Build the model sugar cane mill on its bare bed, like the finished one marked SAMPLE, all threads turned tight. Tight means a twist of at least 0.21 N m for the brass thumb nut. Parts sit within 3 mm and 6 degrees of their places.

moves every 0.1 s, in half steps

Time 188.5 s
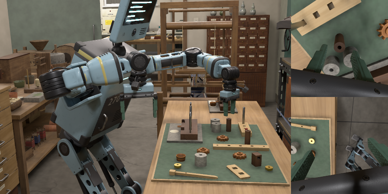C514 R485606591501600500401501489110e411568577 L601644716499600499425499434049e564576783

hold
hold
L500518500
L500536500501500498500
L499548502
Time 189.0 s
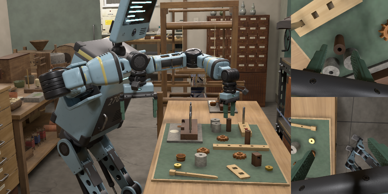C514 R485606591501600500401501489110e411568577 L601648717499600499425499434049e564578783

L500546500
L500538500
L500524500
L500512500
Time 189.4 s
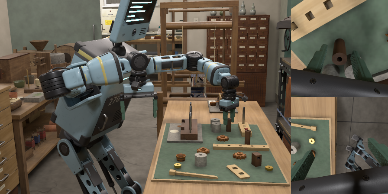C514 R485606591501600500401501489110e411568577 L601656717500600499425499434049e565582782

hold
hold
L500500500500500500460
L500500500500500500460
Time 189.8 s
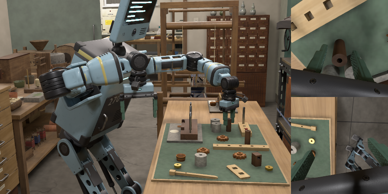C514 R485606591501600500401501489110e411568577 L601656717500600499425499434042e565582782

L500500500500500500460
L500500500500500500472
L500496500
L497476500e500482500
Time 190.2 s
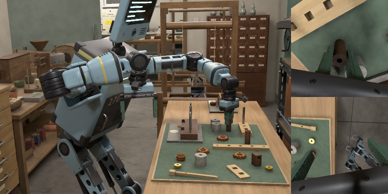C514 R485606591501600500401501489110e411568577 L601656717500600499425500434025e565582782

L493452502
L478432510500502500500
L460422519
L442428524502502501500
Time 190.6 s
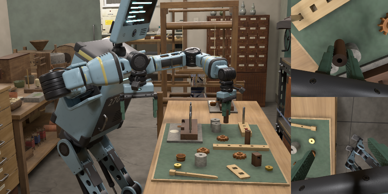C514 R485606591501600500401501489110e411569577 L596643719500600499424500435025e563575787

L430438529500504503500e478470553
L424444533
L424444533502504501500
L424444533
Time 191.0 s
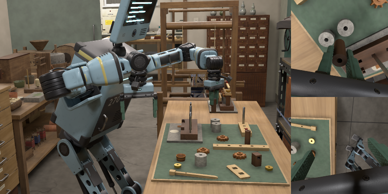C514 R485606591501600500401501489110e411569577 L580629726500600500422500437025e558570799

L424446533500502500500
L424444533499504502500
L424446533500504503500e475486539
L424460533502504501500e476488534
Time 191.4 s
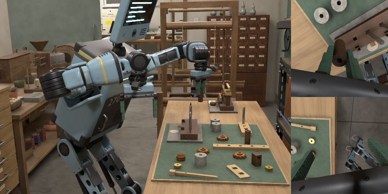C514 R485606591501600500401501489110e411569577 L564617733500600499421500439025e552568809

L430478529502504501500e480498530
L455506519e489508519
L482526506e497508510
L496524502
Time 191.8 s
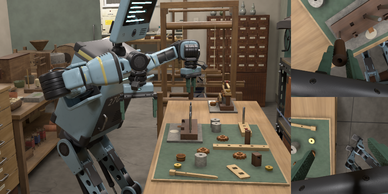C514 R485606591501600500401501489110e411569577 L553617737499600500420500441025e549568814

hold
hold
hold
L501506498
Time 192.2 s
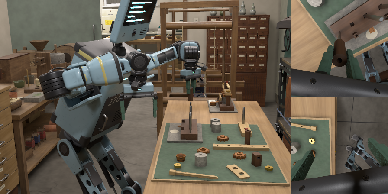C514 R485606591501600500401501489110e411569577 L553619737499600500420499441025e549569814

L501512498498500499500
L498514499
L500514500
L500510500
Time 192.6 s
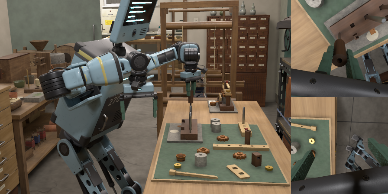C514 R485606591501600500401501489110e411569577 L554622737500600499420500441025e550570814

hold
hold
hold
L500516500
L500536500
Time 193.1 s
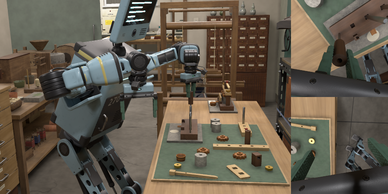C514 R485606591501600500401501489110e411569577 L553624737500600500420500441025e550570814

L500558500
L500572500
L500576500
L500570500
